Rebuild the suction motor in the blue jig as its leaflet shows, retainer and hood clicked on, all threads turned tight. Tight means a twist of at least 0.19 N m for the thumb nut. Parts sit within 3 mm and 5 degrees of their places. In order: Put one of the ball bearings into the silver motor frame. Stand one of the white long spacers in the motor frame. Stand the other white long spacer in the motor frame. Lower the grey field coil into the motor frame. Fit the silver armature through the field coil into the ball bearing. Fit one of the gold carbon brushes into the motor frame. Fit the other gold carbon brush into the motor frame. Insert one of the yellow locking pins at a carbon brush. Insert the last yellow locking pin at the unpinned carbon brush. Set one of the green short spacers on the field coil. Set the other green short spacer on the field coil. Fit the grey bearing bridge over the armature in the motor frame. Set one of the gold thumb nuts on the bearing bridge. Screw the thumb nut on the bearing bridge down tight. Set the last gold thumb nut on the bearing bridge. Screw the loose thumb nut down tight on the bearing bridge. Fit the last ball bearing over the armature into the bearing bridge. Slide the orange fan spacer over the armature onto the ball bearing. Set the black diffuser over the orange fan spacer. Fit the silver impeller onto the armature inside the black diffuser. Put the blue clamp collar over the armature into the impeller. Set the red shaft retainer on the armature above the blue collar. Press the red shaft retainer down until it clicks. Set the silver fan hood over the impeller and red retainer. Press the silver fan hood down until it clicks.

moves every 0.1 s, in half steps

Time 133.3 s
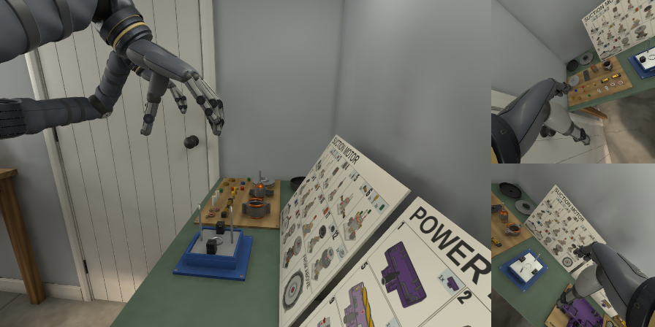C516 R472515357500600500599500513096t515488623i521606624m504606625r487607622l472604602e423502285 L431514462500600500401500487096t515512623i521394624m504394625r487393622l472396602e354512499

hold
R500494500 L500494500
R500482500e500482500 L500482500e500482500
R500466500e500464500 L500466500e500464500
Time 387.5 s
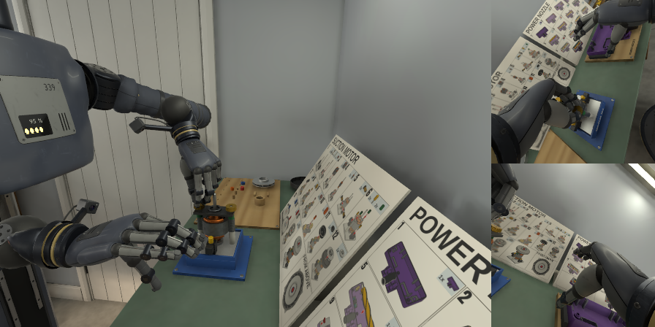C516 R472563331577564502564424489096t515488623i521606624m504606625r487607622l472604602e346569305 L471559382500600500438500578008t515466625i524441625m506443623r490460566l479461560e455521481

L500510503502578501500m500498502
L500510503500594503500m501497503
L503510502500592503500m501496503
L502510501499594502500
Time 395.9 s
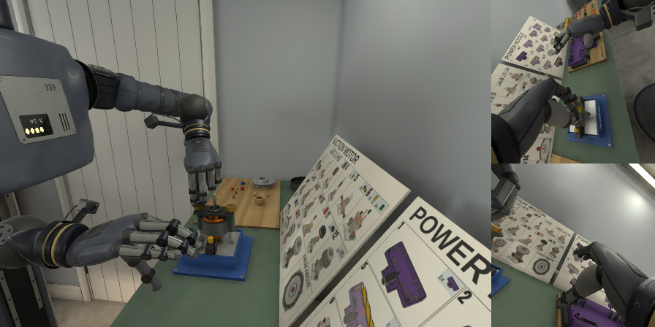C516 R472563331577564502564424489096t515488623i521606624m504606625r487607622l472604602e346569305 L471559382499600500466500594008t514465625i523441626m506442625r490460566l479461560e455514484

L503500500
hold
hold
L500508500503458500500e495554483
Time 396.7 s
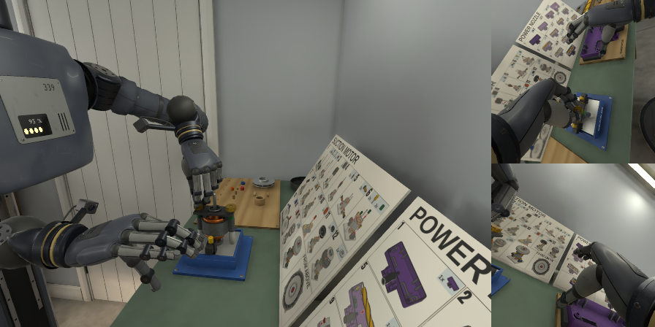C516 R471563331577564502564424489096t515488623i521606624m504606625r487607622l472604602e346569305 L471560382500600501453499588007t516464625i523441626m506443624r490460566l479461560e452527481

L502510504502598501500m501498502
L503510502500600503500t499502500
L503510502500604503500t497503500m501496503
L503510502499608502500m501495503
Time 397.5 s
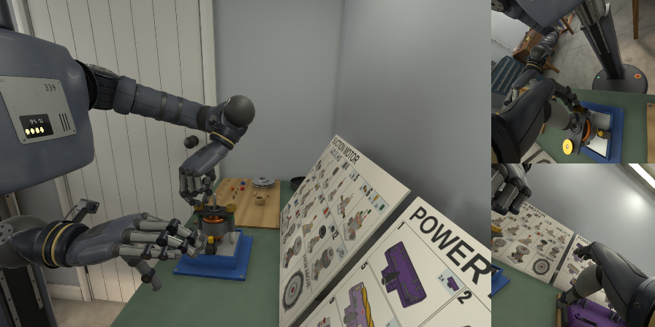C516 R472562331577564502564424489096t515488623i521606624m504606625r487607622l472604602e346569305 L472560382501600500590499544010t514467624i524439625m506446623r490460566l479461560e466522464

L500508500502624501500i500503500m501488506e551466403
L500508500503624502500t501498500m500488506e546452406
L502504501503594502500t502497500i500504500m500486506e530460432
L500498503502544501500
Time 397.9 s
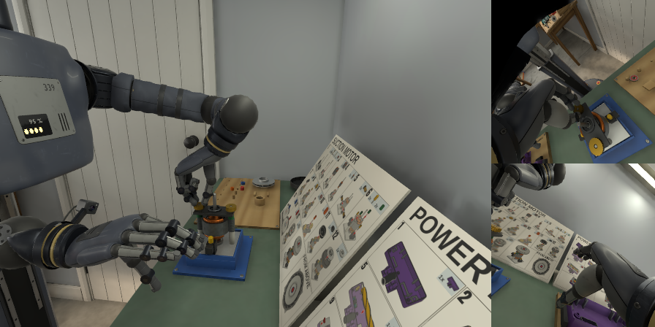C516 R472563331577564502564424489096t515488623i521606624m504606625r487607622l472604602e346569305 L472559381500600500596500472009t514466625i524441626m506443625r490460566l479461560e475514446

L500496503500482500500i500503499m501486505
L499498504500424500500
L499502504500388500500i500499500m501493502e470508586
L498500503500378500500m500506498
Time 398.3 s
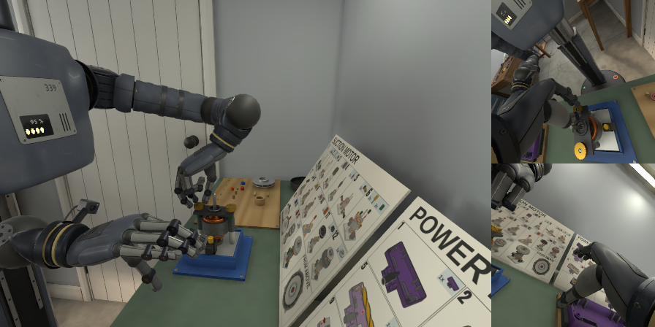C516 R472563331577564502564424489096t515488623i521606624m504606625r487607622l472604602e346569305 L472559382501600501596499529013t515465625i524443625m507431629r490460566l479461560e472515456

L499498502498378499500m499509497
L498500499498376499500i500499500m499508497
L500498500498380499500m500504498e444488591
L499498502497390500500m500504498
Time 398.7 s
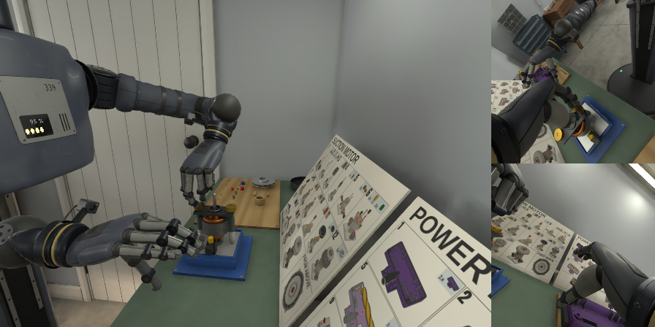C516 R472562331577564502564424489096t515488623i521606624m504606625r487607622l472604602e346569305 L472559382501600502540498592010t515465625i524442625m506438627r490460566l479461560e462515475

L500500500497398500500
L500500500498404499500m500505498
L498500499498408499500m500501500e472530519
L497504498498404499500m500499500e474578497
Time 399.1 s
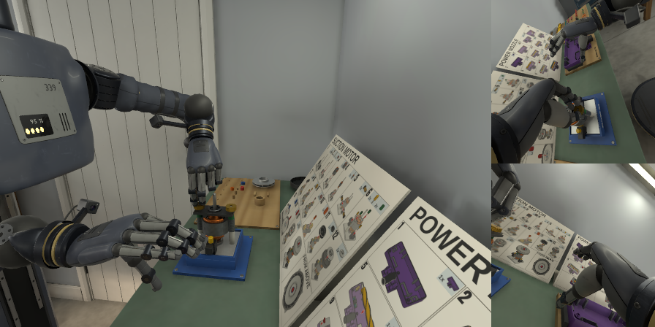C516 R472563331577564502564424489096t515488623i521606624m504606625r487607622l472604602e346569305 L471559382500600501471499596008t515465625i524441625m506442625r490460566l479461560e454515484

L498512499498396499500e480604467
L501512498498422499500e490578467
L502512501500500500500m500499501
L502512504504568501500
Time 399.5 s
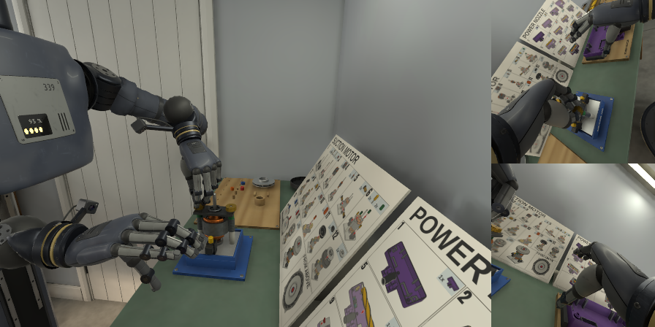C516 R471562331577564502564424489096t515488623i521606624m504606625r487607622l472604602e346569305 L471560382501600500447500585008t515465625i524441625m506442624r490460566l479461560e452529480

L503512505503596502500t502500500m500498502
L503510502500600503500
L504510501500602503500t498502500m500496503
L504510501500608503500t496503500m501495503
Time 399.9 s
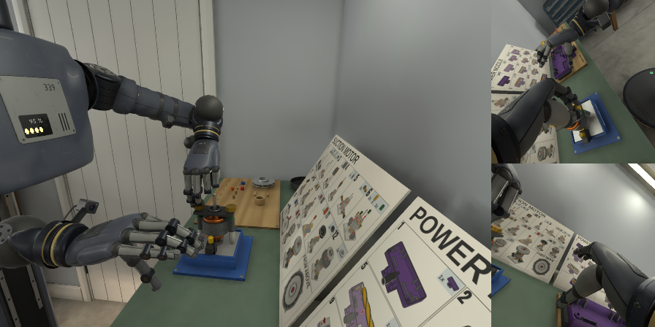C516 R471562331577564502564424489096t515488623i521606624m504606625r487607622l472604602e346569305 L471560382501600501516499599005t519463624i524441625m506445623r490460566l479461560e454523481

L504510501500612503500t494504501m501493504
L503510500500618503500
L501510498500624503500t495505501i499501500m501490505
L502510497500626503500m501489505e557490402
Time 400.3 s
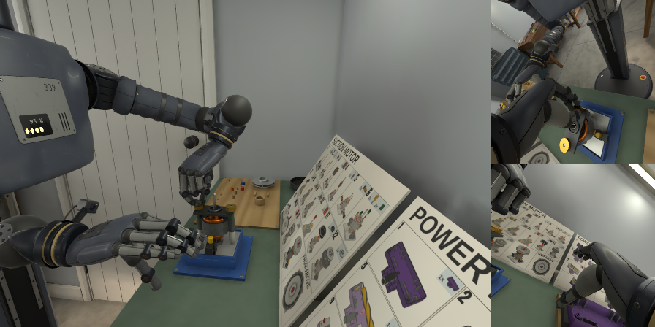C516 R471562331577564502564424489096t515488623i521606624m504606625r487607622l472604602e346569305 L471560382501600501585499553005t516463624i524440626m506446623r490460566l479461560e465524466

L502510497500626503500t495506501m501488505e557468399
L501510496500626503500m501487505e555432408
L500506497502612501500i500503499m501486506e546410422
L500498500502566501500m501484507e527428453
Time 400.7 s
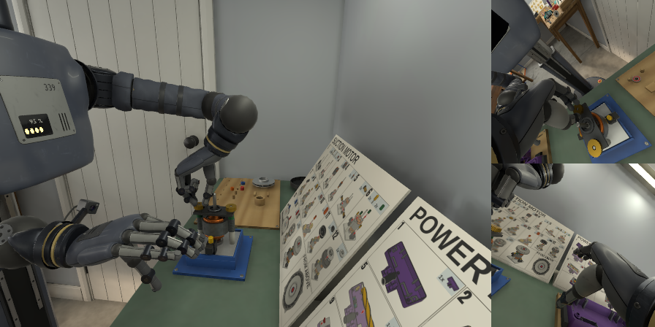C516 R472563331577564502564424489096t515488623i521606624m504606625r487607622l472604602e346569305 L472560382502600500597499474012t512469625i524439626m506444624r490460566l479461560e476511448

L500494503503512502500t501498500i500505499m501485507e509462489
L502498504500456503500t503497500m501487505
L499500504499420502500i500501500e483500560
L498502503499404502500i500499500
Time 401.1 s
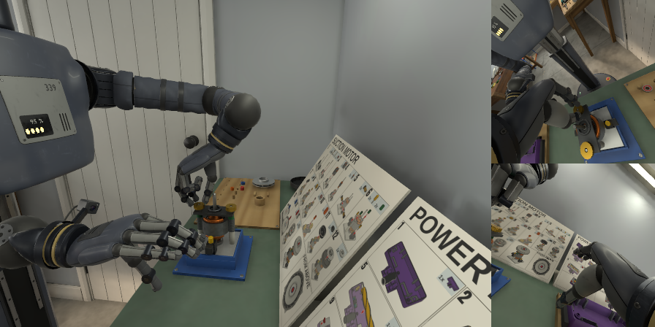C516 R472563331577564502564424489096t515488623i521606624m504606625r487607622l472604602e346569305 L472559382501600501599499510013t515466625i524443625m507432629r490460566l479461560e475507453

L500502500500402500500i500498500m500501499
L501498498498402499500m499509496
L498498499498402499500m499510496
L497498500497402500500
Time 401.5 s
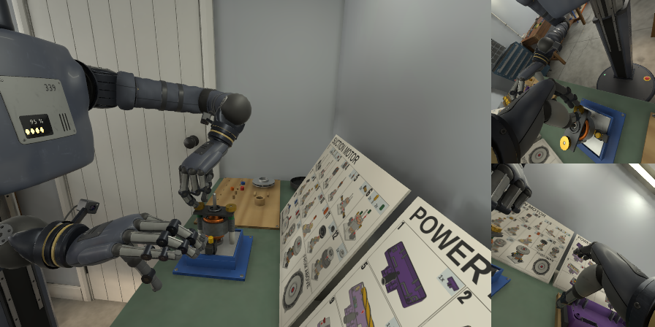C516 R472563331577564502564424489096t515488623i521606624m504606625r487607622l472604602e346569305 L472559382501600501568499573010t515466625i524441625m506439626r490460566l479461560e467508469

L499500502497402500500
L499500502500404500500
L498500499500414500500
L500498497497448500500
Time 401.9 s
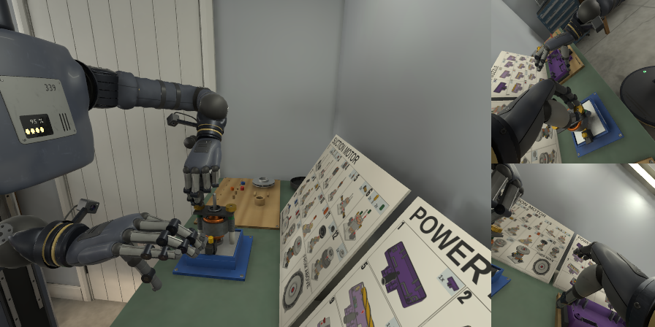C516 R472562331577564502564424489096t515488623i521606624m504606625r487607622l472604602e346569305 L471559382501600501510499599009t515466625i524441625m506441625r490460566l479461560e459506482

hold
hold
hold
L500500503502490501500t500505500i500495500m500495500
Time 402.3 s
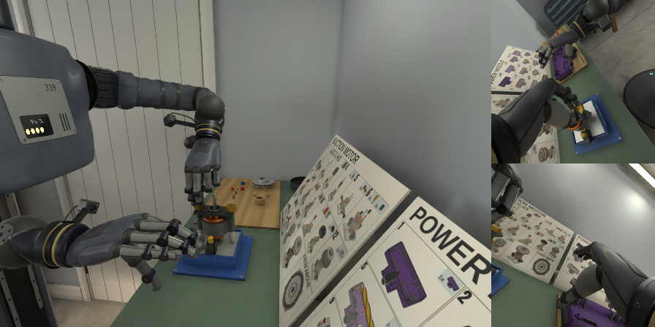C516 R472563331577564502564424489096t515488623i521606624m504606625r487607622l472604602e346569305 L472559382500600500507500600010t515466625i524441625m506441625r490460566l479461560e458506483

L500500503502478501500t500510500i500490500m500490500e496490505
L500502503500472500500m500491500
L500506500500472500500
L500512500500478500500
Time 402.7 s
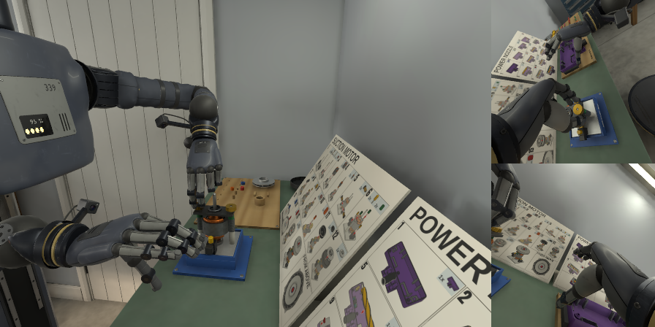C516 R472563331577564502564424489096t515488623i521606624m504606625r487607622l472604602e346569305 L472560382500600500487500599029t515475625i524432625m506431625r490460566l479461560e457505484

L500516500500486500500
L500514500
L500510500500498500500
L500504500
